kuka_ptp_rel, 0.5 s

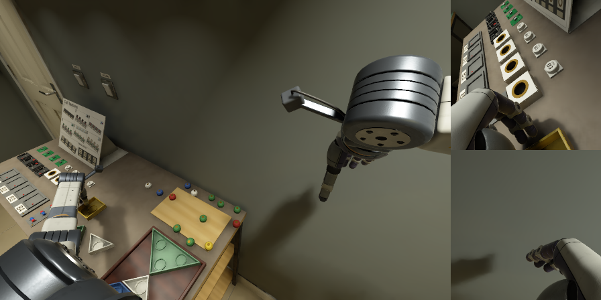R joints 115 20 -91 114 -102 93 -82, 469 5 467, 0 0 -100, 100 -9 0, 96, tips 15 -12 123, 21 106 124, 4 106 125, -13 107 122, -28 104 102. L joints 4 45 43 43 5 -51 40, 269 852 36, 0 0 -100, -1 -100 0, 15, tips 15 -32 124, 24 -62 125, 6 -62 125, -10 -40 66, -22 -39 59. Torso joints 827. Base. Camera 124 44 751, 67 40 -62, 51 -86 0

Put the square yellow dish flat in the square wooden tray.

L: PTP_REL {A1 1.24, A2 0.11, A3 -0.76, A4 -2.95, A5 -0.54, A6 2.25, A7 0.19}
L: GRIP(14.8)
